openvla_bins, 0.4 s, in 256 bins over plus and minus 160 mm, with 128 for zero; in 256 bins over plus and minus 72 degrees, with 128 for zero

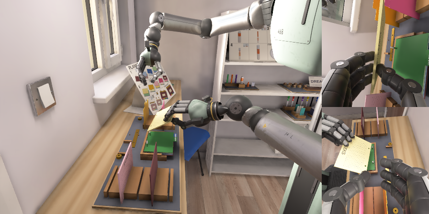R -52 -117 818, -6 92 -38, -100 -3 7, 16, tips 0 -18 145, 23 16 146, 0 16 147, -23 15 147. L 37 37 700, -82 15 56, 40 84 37, 0, tips 0 8 144, 23 -7 146, 0 -7 146, -23 -6 146. Base. Camera 455, 0 -92 -38

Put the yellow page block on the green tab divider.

128 128 128 128 128 128 32 128 128 128 128 128 128 128 128 128 128 128 128 141 154 148 124 105 148 0 128 128 128 128 128 128 128 128 128 128 128 128 128 128 128
